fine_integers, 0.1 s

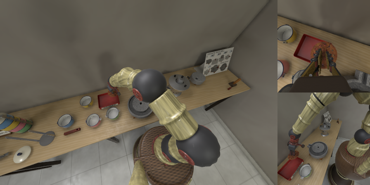R 583 358 177, 36 23 -91, 54 -84 0, 13. Head -9 57. Camera 46 185 940, 53 -8 -84, -15 -99 0
58347,35846,17746,-28382,-8241,-6285,1272,-1494,10014

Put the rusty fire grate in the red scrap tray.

56900,40460,15732,-27891,-9145,-6212,0,-1500,10014
